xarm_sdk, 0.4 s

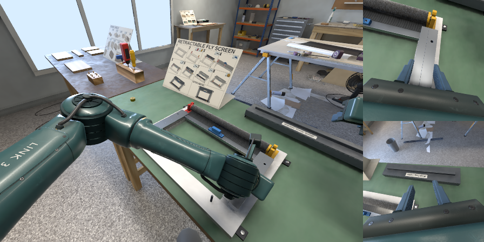R 456 -420 201, 69 -32 -65, -42 -91 1, 44. L 386 -187 45, 49 -47 -74, -70 -72 -1, 45. Base. Head 2 38. Camera 116 3 450, 79 3 -61, 4 -100 0
right.set_servo_cartesian([455.5, -420.2, 201.1, 179.5, -49.4, -24.1])
right.set_gripper_position(340)
left.set_servo_cartesian([385.8, -186.7, 45.1, -179.6, -42.4, -44.6])
left.set_gripper_position(348)
base.move(0.0, 0.0, 0.0)
head.move(2.3, 37.7)

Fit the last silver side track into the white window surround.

right.set_servo_cartesian([455.7, -420.0, 201.1, 179.5, -49.4, -24.1])
left.set_servo_cartesian([386.1, -186.7, 35.4, -180.0, -42.0, -44.3])
left.set_gripper_position(271)
base.move(0.1, 0.1, 0.0)
